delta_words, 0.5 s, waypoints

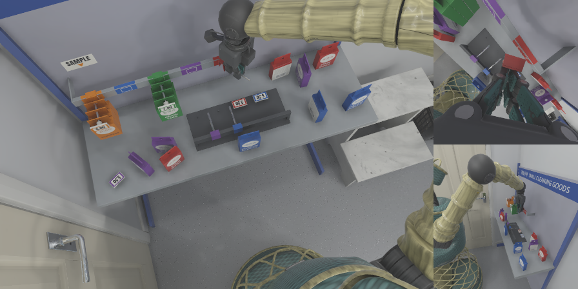R 6 842 532, -3 100 8, 64 -4 77, 4. Camera 1115, -5 94 34, 100 5 0

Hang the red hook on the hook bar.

R left 19 up 3 away 17 tipaway 1 cw 33 tipleft 4 close 4
